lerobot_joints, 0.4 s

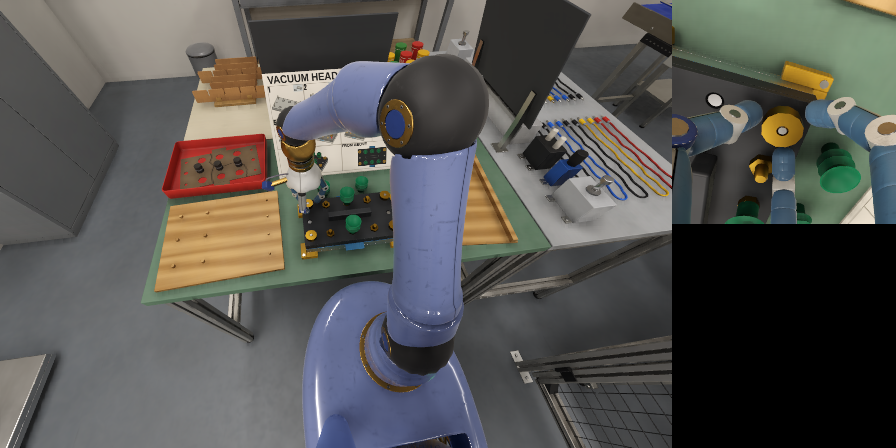R joints -2 21 24 109 -12 51 45, 456 154 63, 1 -1 -100, 97 -23 1, 36, tips 0 -26 146, 22 13 147, -23 13 147. Torso joints 445. Base. Head -9 57. Camera 9 141 636, 53 -8 -84, -15 -99 0
{"j1.pos": -1.7, "j2.pos": 21.2, "j3.pos": 23.8, "j4.pos": 109.4, "j5.pos": -11.6, "j6.pos": 51.1, "j7.pos": 44.9, "grip.pos": 25, "thumb_x.pos": 0.0, "thumb_y.pos": -25.8, "thumb_z.pos": 146.2, "index_x.pos": 22.3, "index_y.pos": 12.9, "index_z.pos": 146.8, "middle_x.pos": -22.6, "middle_y.pos": 12.7, "middle_z.pos": 146.8, "t1.pos": 445.4, "forward.pos": 0.0, "left.pos": 0.0, "turn_left.pos": 0.0, "pan.pos": -8.6, "tilt.pos": 57.4}

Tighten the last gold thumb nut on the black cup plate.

{"j1.pos": 7.2, "j2.pos": 23.1, "j3.pos": 34.5, "j4.pos": 109.4, "j5.pos": -16.4, "j6.pos": 52.0, "j7.pos": -3.9, "grip.pos": 25, "thumb_x.pos": 0.0, "thumb_y.pos": -25.9, "thumb_z.pos": 146.2, "index_x.pos": 21.8, "index_y.pos": 12.7, "index_z.pos": 146.1, "middle_x.pos": -22.4, "middle_y.pos": 12.4, "middle_z.pos": 146.8, "t1.pos": 445.4, "forward.pos": 0.0, "left.pos": -0.1, "turn_left.pos": 0.0, "pan.pos": -8.5, "tilt.pos": 57.2}
